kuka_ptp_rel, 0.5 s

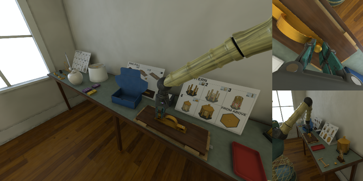R joints 143 26 23 117 -51 -46 59, 656 -198 837, 1 1 -100, 23 97 1, 22. Torso joints 479. Camera 140 -6 1350, 85 -5 -52, -6 -100 0

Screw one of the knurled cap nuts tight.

PTP_REL {A1 3.25, A2 -8.99, A3 -7.66, A4 0.02, A5 13.17, A6 6.78, A7 36.87}
GRIP(11.7)
